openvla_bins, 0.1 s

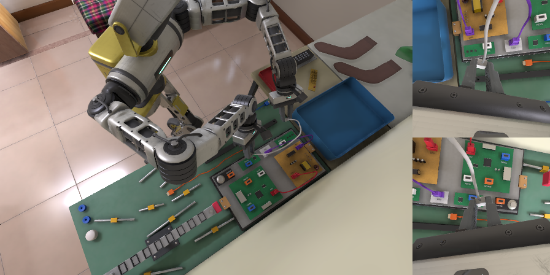R 162 58 733, 21 75 63, -64 59 -49, 18. L 323 -84 793, 28 71 65, -95 28 10, 18. Base. Camera 1631, 3 -36 -93

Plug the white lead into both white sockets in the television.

139 135 134 123 148 133 0 129 137 132 112 120 118 0 128 128 128
